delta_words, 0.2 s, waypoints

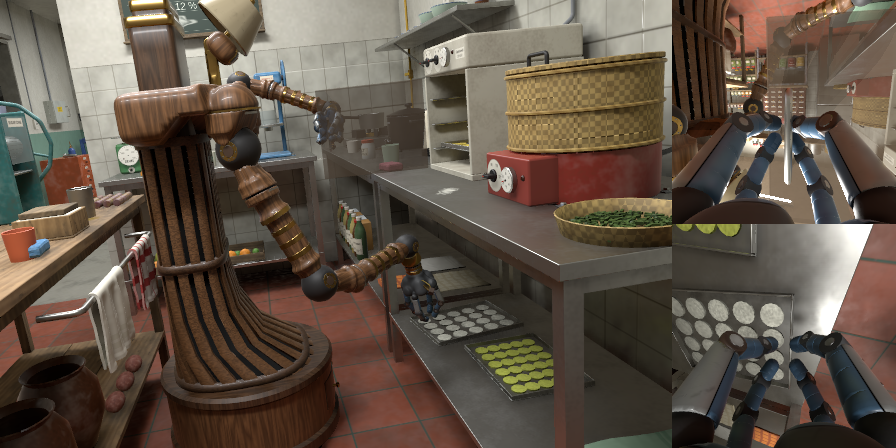R 251 771 1799, 21 97 15, -87 11 48, 30, tips 0 -25 179, 24 0 179, 0 24 179, -24 0 179. L -44 108 2043, -8 31 -95, 72 67 16, 17, tips 0 19 179, 18 0 179, 0 -18 179, -18 0 178. Camera 877, -2 22 98, 99 11 0

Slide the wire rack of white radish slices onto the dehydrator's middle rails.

R left 2 down 28 away 17 tipaway 0t500500500i500500500m500500500r500500500 L right 0 tipaway 0 close 1t500499500i500500500m500500500r500500500
